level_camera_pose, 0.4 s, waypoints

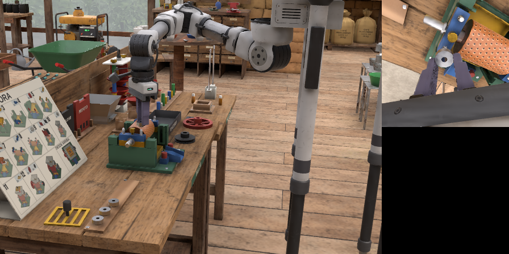R -135 439 1451, 1 100 0, -47 0 88, 25. Base. Camera 1399, 1 30 95, 100 -2 0
R466610613501600500453500588025 B500500500

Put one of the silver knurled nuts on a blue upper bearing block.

R466612613500600500451501587000 B499500500
